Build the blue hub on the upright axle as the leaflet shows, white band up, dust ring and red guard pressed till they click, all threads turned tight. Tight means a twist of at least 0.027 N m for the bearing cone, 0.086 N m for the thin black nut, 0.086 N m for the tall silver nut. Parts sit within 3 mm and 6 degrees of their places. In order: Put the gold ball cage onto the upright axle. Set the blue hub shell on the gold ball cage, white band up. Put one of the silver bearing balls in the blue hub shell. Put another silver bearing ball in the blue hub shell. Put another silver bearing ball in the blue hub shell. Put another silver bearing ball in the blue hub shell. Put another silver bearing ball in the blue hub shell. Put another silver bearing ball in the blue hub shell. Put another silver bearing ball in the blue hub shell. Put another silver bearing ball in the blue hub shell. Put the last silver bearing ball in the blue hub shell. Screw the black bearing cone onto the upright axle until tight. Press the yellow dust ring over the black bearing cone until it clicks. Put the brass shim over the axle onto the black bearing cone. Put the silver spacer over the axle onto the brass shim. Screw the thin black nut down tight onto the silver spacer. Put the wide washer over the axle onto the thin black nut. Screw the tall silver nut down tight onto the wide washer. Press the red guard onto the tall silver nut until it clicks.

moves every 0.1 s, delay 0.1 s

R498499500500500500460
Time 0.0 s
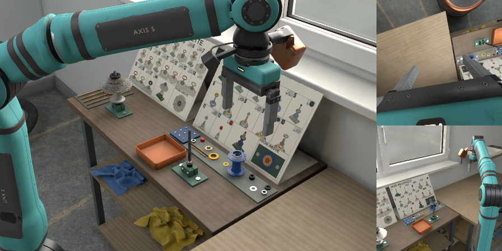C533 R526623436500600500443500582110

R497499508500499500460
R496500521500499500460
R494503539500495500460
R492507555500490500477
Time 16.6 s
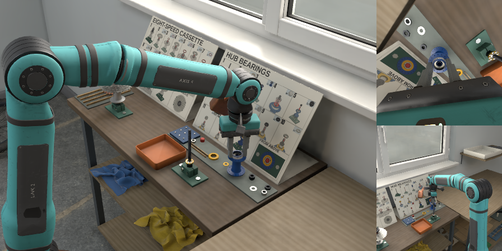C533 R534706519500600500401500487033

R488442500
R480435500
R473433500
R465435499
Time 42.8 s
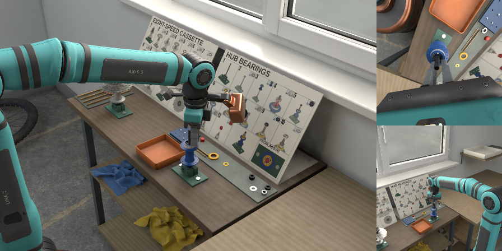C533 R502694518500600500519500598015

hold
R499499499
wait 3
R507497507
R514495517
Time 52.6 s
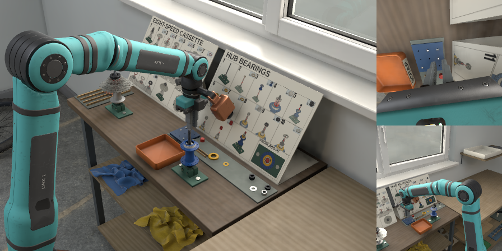C533 R501716574500600500571500570014

R499504499
R499510499
R499513499
R500512499
R500508499
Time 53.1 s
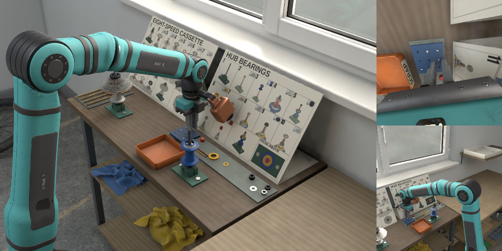C533 R501719574500600500571500570014

hold
hold
hold
hold
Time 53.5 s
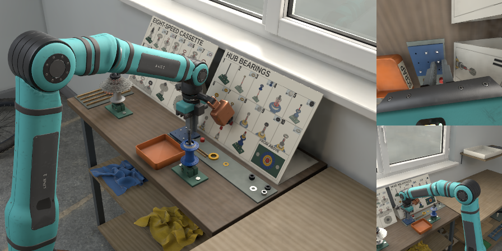C533 R501721574500600500571500570014

R499498499500500500493
hold
hold
R500499499500500500497
hold
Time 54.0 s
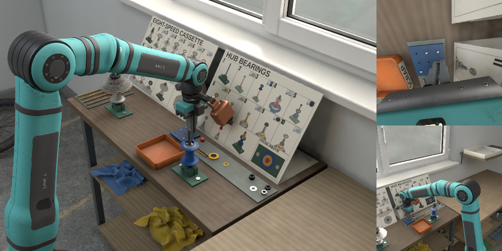C533 R501721574500600500571500570006

hold
R500499499500500500508
hold
hold
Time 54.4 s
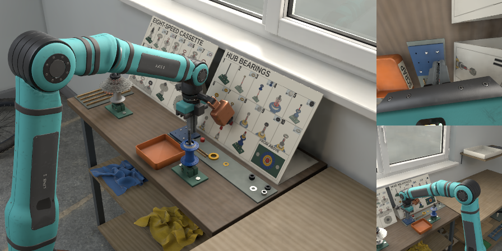C533 R501721574500600500571500570005

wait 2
R500488494501498500500
R500477487501495500500
R502465473501485500500
R503459460500474500500
R504459450500462500500
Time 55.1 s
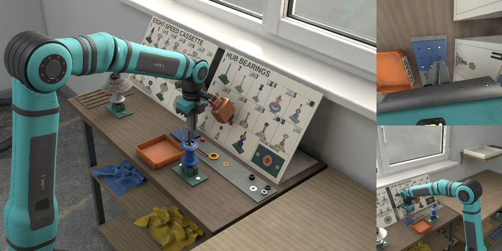C533 R501716571500600500568500573005

R505460445500453499500
R504464443500448499500
R503467443499446499500
R503470441499445500500
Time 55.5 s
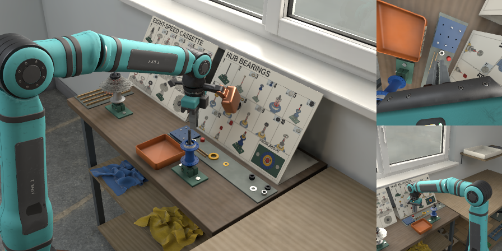C533 R502705556500600501531499595005

R502473440499446500500
R501476441500452500500
R500480443500460500500
R498486449500471500500
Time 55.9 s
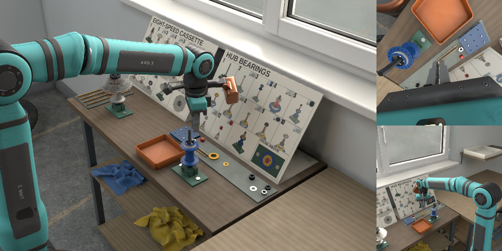C533 R503696539500600500476500597005

R497492457500480500500
R496497467500488500500
R496500476
R496501485
